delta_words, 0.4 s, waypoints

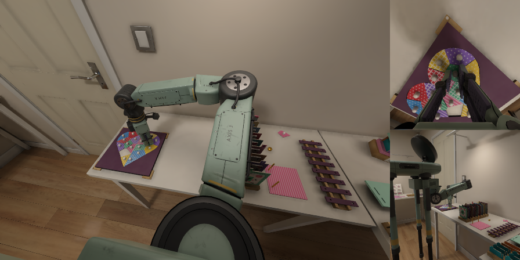R -233 507 390, 0 100 0, 49 0 -87, 15. Base. Head 10 48. Camera 538, 0 74 67, 100 0 0

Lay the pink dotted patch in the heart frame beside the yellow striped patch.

R up 3 open 7 B500500500
